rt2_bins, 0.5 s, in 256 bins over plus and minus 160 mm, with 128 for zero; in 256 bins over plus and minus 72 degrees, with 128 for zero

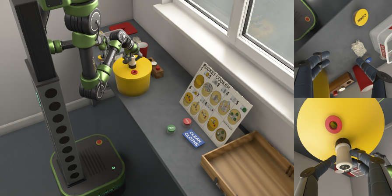R 415 22 1022, 18 36 -92, -86 50 3, 29, tips 0 -23 144, 12 24 146, -12 23 146. L 359 279 918, 34 7 -94, 64 71 29, 65, tips 0 41 145, 12 -40 147, -12 -40 147. Base. Camera -252 -1405 2152, 35 65 -68, 88 -48 -1

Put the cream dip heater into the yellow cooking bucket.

0 128 128 128 128 128 128 135 128 114 129 128 140 128 128 141 128 128 128 128 128 128 128 124 128 128 128 128 128 128 128 128 128 128 128 128
